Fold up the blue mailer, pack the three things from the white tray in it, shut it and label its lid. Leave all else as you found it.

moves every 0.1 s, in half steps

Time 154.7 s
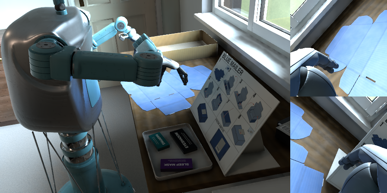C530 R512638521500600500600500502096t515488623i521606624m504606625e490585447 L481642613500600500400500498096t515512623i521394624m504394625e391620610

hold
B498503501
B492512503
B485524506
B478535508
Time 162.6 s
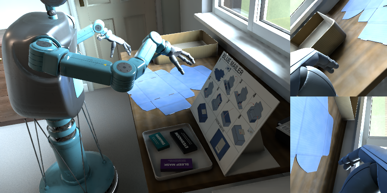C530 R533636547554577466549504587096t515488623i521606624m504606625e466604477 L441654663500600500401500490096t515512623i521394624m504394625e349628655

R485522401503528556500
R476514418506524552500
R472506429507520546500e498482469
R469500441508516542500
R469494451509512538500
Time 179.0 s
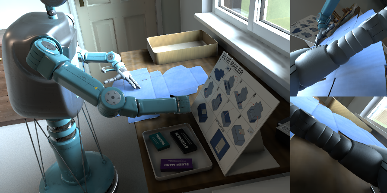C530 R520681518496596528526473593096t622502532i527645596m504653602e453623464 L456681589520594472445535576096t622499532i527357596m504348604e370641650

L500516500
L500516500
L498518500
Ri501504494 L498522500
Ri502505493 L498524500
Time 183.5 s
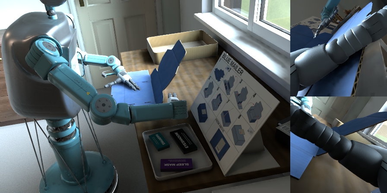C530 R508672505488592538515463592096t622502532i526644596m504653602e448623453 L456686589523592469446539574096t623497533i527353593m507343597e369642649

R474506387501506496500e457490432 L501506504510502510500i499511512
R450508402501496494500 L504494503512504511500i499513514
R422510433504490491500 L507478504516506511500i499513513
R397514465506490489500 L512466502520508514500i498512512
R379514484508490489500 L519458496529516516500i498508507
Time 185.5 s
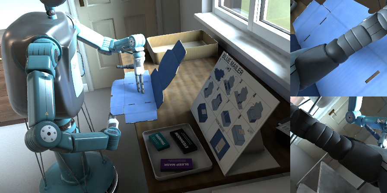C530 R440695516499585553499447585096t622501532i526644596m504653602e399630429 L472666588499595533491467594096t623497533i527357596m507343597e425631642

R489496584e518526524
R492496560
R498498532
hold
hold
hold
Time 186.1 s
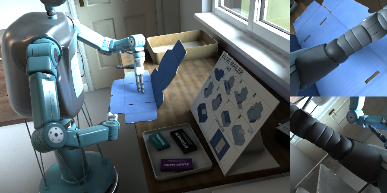C530 R439694527499585553499447585096t622501532i526644596m504653602e402634433 L472667588499595532491468594096t623497533i527357596m507343597e425631643

hold
hold
R505502497
hold
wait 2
R502490498
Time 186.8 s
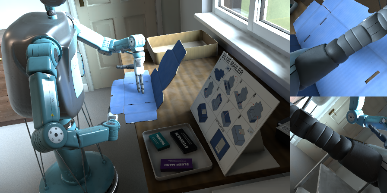C530 R439694527499585553499447585096t622501532i526644596m504653602e402634433 L472667588499595532491468594096t623497533i527357596m507343597e425631643

R501476496498500500500
R503462495496500501500
R505448495494500501500
R511442496492500500500
R517436497492500498500
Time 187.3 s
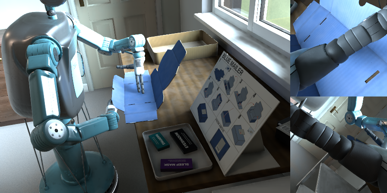C530 R440683525499588547499453588096t622501532i526644596m505651605e406627427 L472667588499595532491468594096t623497533i527357596m507343597e425631643

R527440497490500498500
R535448497490500500500
R543458499487500502500e541478498
R549470500485500501500e544484505
R553476501484502501500
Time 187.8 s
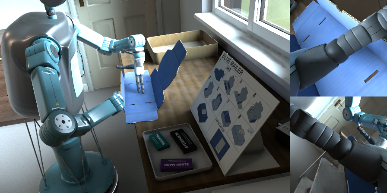C530 R449672524500593536498464593096t622501532i526644596m507652604e416620425 L472667588499595532491468594096t623497533i527357596m506342596e425631643

R557482501482502500500
R561494500481502502500
R561504500481502502500
R551512500484502501500
R539514500485504501500
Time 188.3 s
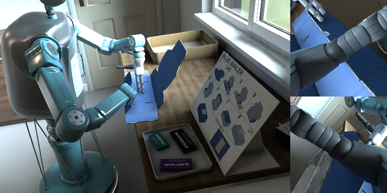C530 R461671524500598522497478598096t622501532i526644596m510654602e426622431 L472667588499595532491468594096t623497533i527357596m506342596e425631643

R525512499
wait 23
L495530503
hold
hold
hold
hold
hold
hold
R506506499498504502500
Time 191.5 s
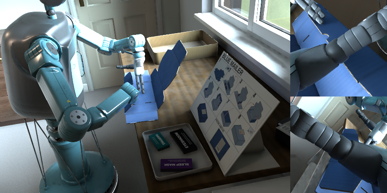C530 R462671524500598520497480598096t622501532i526644596m513655600e427622432 L472667588499595533491467594096t622497532i527357596m505342596e425631643

R494502499502504502500
R478498498510504502500
R456500495518504502500
R438508495522504502500
R436522495522502502500
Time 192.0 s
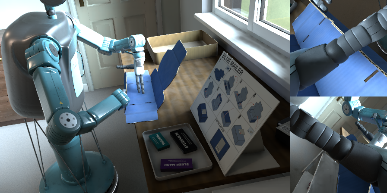C530 R451671524500594534498466594096t622501532i526644596m505654601e420620427 L472667588499595533491468594096t622497532i527357596m506342596e425631643

R444530495516500501500
R464520485498496500500
R486500471478492498500
R504482460460490496500
R513472454448490496500
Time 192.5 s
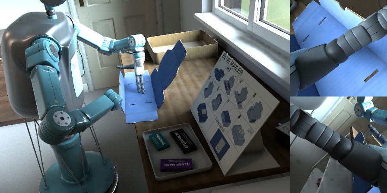C530 R445671517501598519492481598096t622501532i526644596m504653602e416616423 L472667588499595533491467594096t622497532i527357596m506342596e425631643

R520468451442490494500
R520468451442488494500
R518468451444488495500
R518470453446490495500
R514476460454492497500
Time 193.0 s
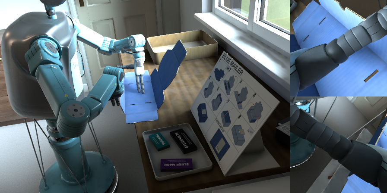C530 R450663503507595469483532593096t622501532i526644596m504653602e429614428 L472667588499595533491467594096t622497532i527357596m506342595e425631643

R512484472466494497500
R507492485482496498500
R503498495494498501500
hold
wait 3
R502504500
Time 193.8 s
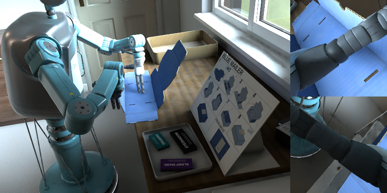C530 R451661499509590458481543588096t622501532i526644596m504653602e434614431 L472667588499595533491467594096t622497532i527357596m506341595e425631643

hold
hold
R502502500
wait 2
R514498491500502500500
R528494483500506500500
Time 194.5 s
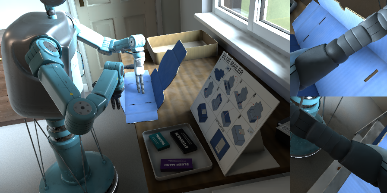C530 R451661499509590458482543589096t622501532i526644596m504653602e434614431 L472667588499595533491467594096t622497532i527357596m506341595e425631643

R546492483500506500500
R559490492500504500500
R564490509
R562490527
R552494543
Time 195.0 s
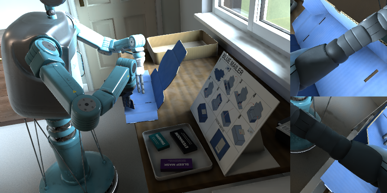C530 R465658499507590458484543589096t622501532i526644596m506653603e440613435 L472667588499594533491467594096t622497532i527357596m506341595e425631643

R539496557
R522498564
R505498566
R485502564
R472504558
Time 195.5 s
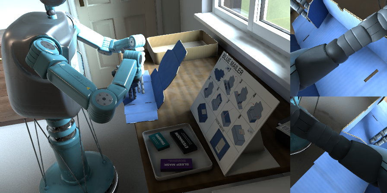C530 R469657516507590458484543589096t622501532i526643597m504653603e449618450 L472667588499595533491467594096t622498532i527357596m506341595e425631643

R469506543i501501499
R474506525i502502498
R500502500i503501499
R525498477i503501499
R537498448i502500500
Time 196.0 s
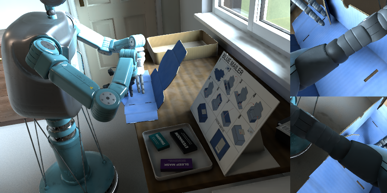C530 R466657520507590458485543589096t622501532i528644596m504653603e450619453 L472667588499595533491467594096t622498532i527357596m506341595e425631643

R539500428i500499501
R536498413500506500500i498499501
R540492406500512500500
R558486404500520500500
R579482404500528502500
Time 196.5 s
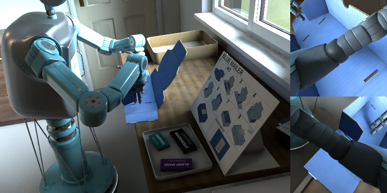C530 R477655497504591458492542590096t622501532i527643597m504653603e443612437 L472667588499595533491467594096t622498532i527357596m506341595e425631643

R589486414500528500500
R592496427500524500500
R594520458498516500500e526492522
R592542490
R572544525
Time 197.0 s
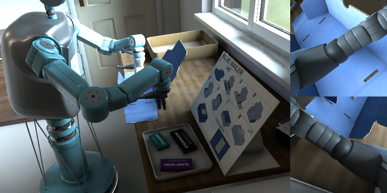C530 R500657483495591458508542590096t622501532i527643597m504653603e447609440 L472667588499594533491467594096t622498532i527357596m506341595e425631643

R548534553
R525518577
R511508586
R503504576
R499502553
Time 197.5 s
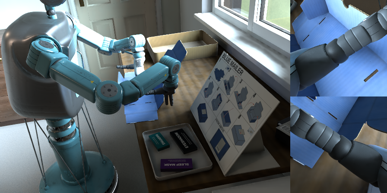C530 R506661500496590457508543590096t622501532i527643597m504653603e455612454 L472667589499595533491467594096t622498532i527357596m506341595e425631643

R490500520
R478496496
R463488480
R449482477
R444478486i502500500
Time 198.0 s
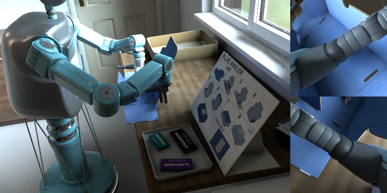C530 R499658500496590457509543590096t622501532i526643597m504653602e452613449 L472667588499595533491467594096t622498532i527357596m506341595e425631643

R441478498
R444482515i503501500
R447486530
R458490545i502501499
R471494553i501501499
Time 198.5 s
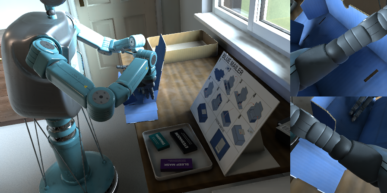C530 R484653506497590457509543590096t622501532i528643597m504653602e449613446 L472667588499595533491467594096t622498532i527357596m506341595e425631643

R492494560i500501498
R510496563i499502497
R526502560i499502497
R534508554
R534512542i500503496
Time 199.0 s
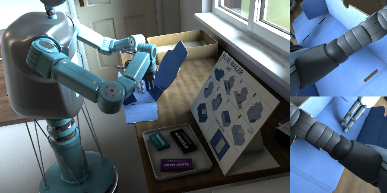C530 R486653521496590457508543590096t622501532i527644597m505652604e456615459 L472667588499594533491467594096t622498532i527357596m506341595e425631643

R525512526
R506504501
R486494479i500501498e493494472
R470492455
R468494438
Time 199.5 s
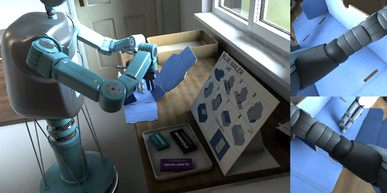C530 R485652520497590457508543590096t622501532i527643597m505653602e456614457 L472667588499595533491467594096t622498532i527357596m506341595e425631643

R474500427502500500500
R483502423506498501500i500503496
R469496420516492501500
R451488421528488502500
R448488432529488500500
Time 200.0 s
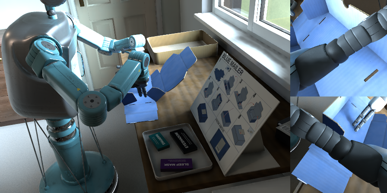C530 R476651500499595469504532595096t622501532i527644596m504653602e441611435 L472667588499595533491468594096t622498532i527357596m506341595e425631643

R459490453522490500500
R478496477512494500500
R496500491
R502502498
R504502499500500502500
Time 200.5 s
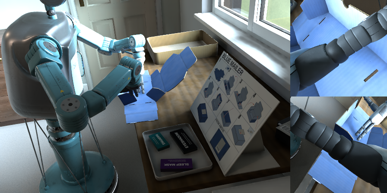C530 R470649494501598479499521598096t622501532i527644596m504653602e431607425 L472667588499595533491467594096t622498532i527357596m506341595e425631643

hold
Ri500501498
Rt500499500
Rt497494515i499497504m500498502
Rt481484546i497486514m500489510
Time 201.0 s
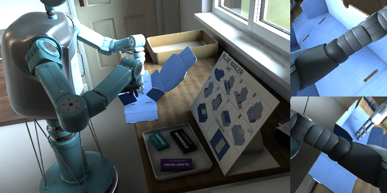C530 R470649494500598479499521598096t621499543i526641600m504652604e431607425 L472667588499595533491467594096t622498532i527357596m506341595e425631643

Rt456480566i496477519m500475518
Rt427486566i496469521m500462519
Rt414501545m500466512
Ri499486507
hold
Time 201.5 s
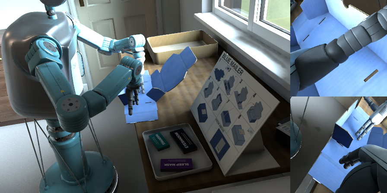C530 R470649494500598479499521598096t522486622i522607624m504608625e431607425 L472667588499595533491467594096t622498532i527357596m506341595e425631643

Rt489503501
R500502500502500500500t495505501i500497501m500496500
R498502500513500498500t497510501i500495501m500494500
R496502497525500497500t499509501i500495501
R493502496540500496500t500507500i500498500m500495500
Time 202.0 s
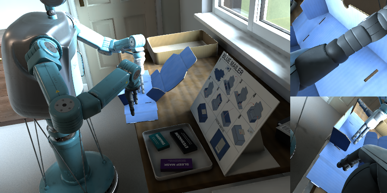C530 R469649495502600491499509600087t515497624i521597627m505601625e427606423 L472667588499595533491467594096t622498532i527357596m506341595e425631643

R488504498552500494500t500506500m500495500
R487506495557500493500t500506500m500495500
R487508493557500491500t500506500i500504498m500495500
R487510491557502491500t500506500i500504498m500495500
R488514489557502491500t500506500i500509498m500495500
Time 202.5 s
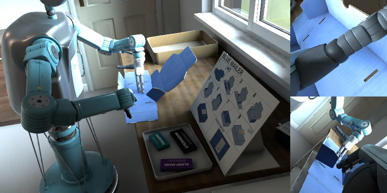C530 R465650495509591541498459591073t515506624i521595627m505593625e411597414 L472667588499595533491467594096t622498532i527357596m506341595e425631643

R488520487559500492500t500505500m500495500
R488522489557500491500t500505500m500495500e463568513
R489530492551502492500t500504500m500495500e456594526
R491538494540502494500t500504500m499495500e462600537
R496548499523500499500t500503500m499495500e476588540
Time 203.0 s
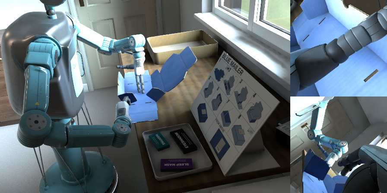C530 R462657494515563576495424565066t515513624i521602625m504586625e401614418 L472667588499594533491467594096t622498532i527357596m506341595e425631643

R501554506508498500500t500503500m500495500e488570538
R503550513502498500500t500503500m500495500e493556535
R502540519m500495500e493548533
R501524527t500502500m500495500e492538529
R500512531t500502500m500495500e494522519
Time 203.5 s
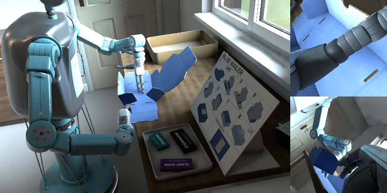C530 R462667499514562577494423563059t515516624i521602625m504578625e398629428 L472667588499594533491467594096t622498532i527357596m506341595e425631643

R500502531t500502500m500495500e498510508
R501496525498500500500t500502500m500495500e500502500
R505486513496500499500t500502500m500495500e502492492
R505478505494500501500t500502500m500495500
R508476502490500500500t500502500m500495500
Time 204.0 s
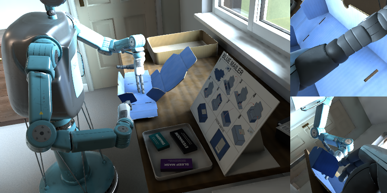C530 R462663504514565575494425566053t515518624i521602625m504570625e399629427 L472667588499594533491467594096t622498532i527357596m506341595e425631643

R509474504488500500500t500497500m500495500
R511472506488500500500m500495500
R513472507486502499500m500495500
R510472510484500499500m500495500
R505470513484500499500t499499500m500495500
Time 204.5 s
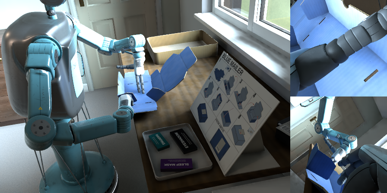C530 R464656506515574565494435576053t516514624i521602625m504562625e402621422 L472667588499594533491467594096t622498532i527357596m506341595e425631643

R503470515484500499500m500495500
R503470517484500499500m500495500
R502468521480500498500m500495500
R501468525478500500500m500495500
R500468531474500499500m500495500
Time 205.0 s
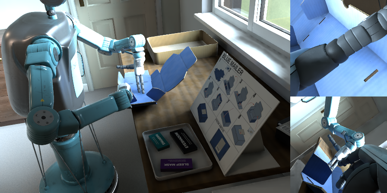C530 R464648511516585550493450587050t515513624i521602625m504554626e408611418 L472667588499594533491467594096t622498532i527357596m506341595e425631643

R499468536470498498500t500502500i500501500m500500499
R497468544466498497500t500509499i500496501m500499498
R498470551462500498500t501516498i500491502m500498498
R498472559460502498500t501520497i500488503m500495498
R499476567458502498500
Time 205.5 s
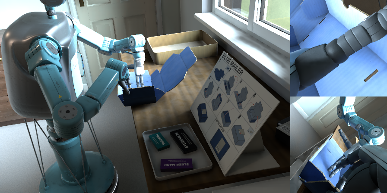C530 R463640523519596519491483598028t515528623i521593628m504550623e426613425 L472667588499594533491467594096t622498532i527357596m506341595e425631643

R500482571458502498500t501512497i500491500m501494499
R500488571458502496500t501508498m501495499
R498494559466500497500t501507499i500495499m500495500
R500498541474500497500t500507499i500497499m500494499
R503502517478500498500t500509498i500496499m500492498
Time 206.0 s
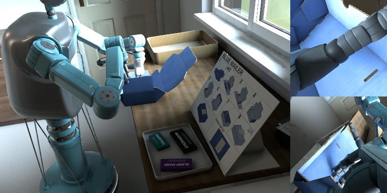C530 R462638537522597487492515599017t516533622i521582627m504547625e452617453 L472667588499594533491467594096t622498532i527357596m506341595e425631643

R505508497480500500500t500511497i500496499e526476524
R506516483480500500500t501513497i500496499e517476508
R506524473478502500500t501517495i500494498
R506532471480500500500
R506538473484500501500i500496499m501493496
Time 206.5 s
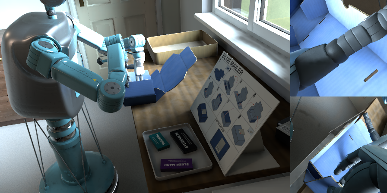C530 R462642531524592469492533594011t516534623i521574625m503547625e457612457 L472667588499594533491467594096t622498532i527357596m506341595e425631643

R505540476486500499500t501516495i500499500
R506540481488500500500
R507536485490502500500
R506528489492502500500t501515495m503491494
R505516495
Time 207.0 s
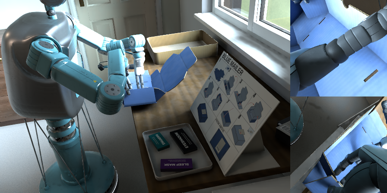C530 R462649527524588460493543590011t515535623i521574625m502547625e456614456 L472667588499594533491467594096t622498532i527357596m506341595e425631643

R505508497
hold
hold
R506502491508500502500t500511497m503492496
R506496481516500503500t500504499m501497499
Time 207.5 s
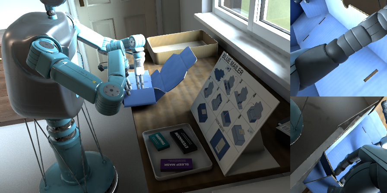C530 R463649526524590463492540591011t516535623i521574625m504548626e455614455 L472667588499594533491467594096t622498532i527357596m506341595e425631643

R506490469524500503500t500499500i500501500m499500500
R506484460530500504500t500499500i500502500m498501500
R507480456534500503500t500498499i500503500m499502499
R507476456532502502500i500503500m499503499
R505462464524502503500t499494500i500506500m499508500
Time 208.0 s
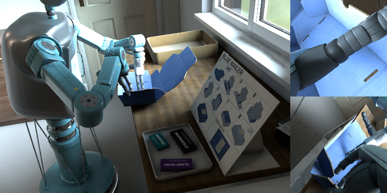C530 R463643517522597487492515599017t516532623i521577625m502551625e441610435 L472667588499594533491467594096t622498532i527357596m506341595e425631643

R504452478516506503500t499488501i500511500m500514499
R503458496507520507500t500483502i500515501m500525501
R500474512500536510500t500481501i500515501m501523501
R496486522495548513500t500481500i500516499m502522501
R494494527493554515500t500483500i500512499m502520500
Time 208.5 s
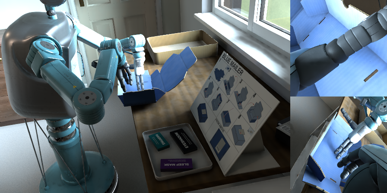C530 R462635519511598485520513597071t515506624i521601625m503583626e442607434 L472667588499594533491467594096t622498532i527357596m506341595e425631643

R496496530492558517500i500508498m502515499
R496498530493558515500i500502499m501509499
R496498528495558515500i500499501
R496498528495556515500i501500500e537500557
R496496528495556515500i500499500e541476551
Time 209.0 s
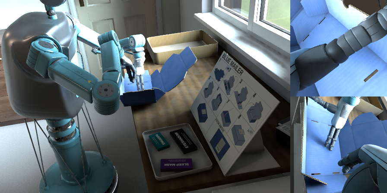C530 R459634526487597480563524574086t515498624i521603625m504595625e454609449 L472667588499594533491467594096t622498532i527357596m506341595e425631643

R494496527493556515500i500497500e542454543
R495498525492558517500i500496500e541442539
R497500526495558515500i500496500e535438538
R494504527495554515500i500497500e529446537
R492510529495548513500i500497500e525454540
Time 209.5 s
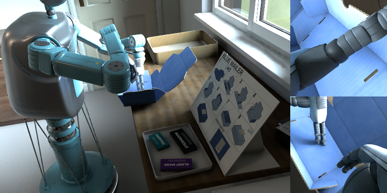C530 R456633534465593486586538533083t515498624i521596625m504595625e464595460 L472667588499594533491467594096t622498532i527357596m506341595e425631643

R485536536496534509500e520480543
R479566541499518504500e511518545
R483584533502508502500
R489588522
R500584510
